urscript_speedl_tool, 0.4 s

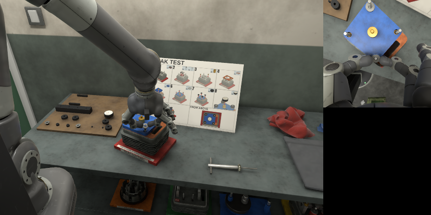R -57 484 675, -4 94 33, 99 0 12, 14, tips 0 -22 158, 30 100 174, 0 15 160, -30 99 173. Base. Camera 622, 0 52 86, 100 0 0

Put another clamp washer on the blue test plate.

speedl(in_tool([-0.006, 0.000, 0.019, 0.01, -0.63, 0.00]), a=5)
rq_move(255)
set_thumb([0.000, 0.000, 0.000])
set_index([0.000, 0.000, 0.000])
set_middle([0.000, 0.000, 0.000])
set_ring([0.000, 0.000, 0.000])
set_base([0.000, 0.000, 0.000])
